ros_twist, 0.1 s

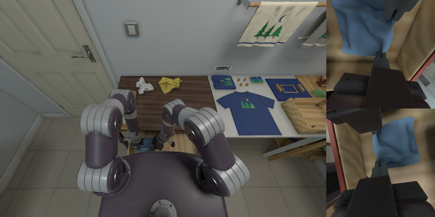R 261 74 719, -22 46 -86, 97 1 -24, 3. L 261 178 713, -23 4 -97, -97 -1 23, 3. Base. Head 0 57. Camera 12 1 1631, 54 0 -84, 0 -100 0

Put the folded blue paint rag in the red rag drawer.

right_twist: {linear: {x: -0.051, y: -0.002, z: -0.055}, angular: {x: -0.03, y: 0.26, z: 0.00}}
right_gripper: {position: 0.000}
left_twist: {linear: {x: -0.055, y: -0.004, z: -0.054}, angular: {x: 0.00, y: 0.22, z: 0.00}}
left_gripper: {position: 0.000}
cmd_vel: {linear: {x: 0.000, y: 0.000}, angular: {z: 0.00}}
head: {pan: 0.00, tilt: 0.00}
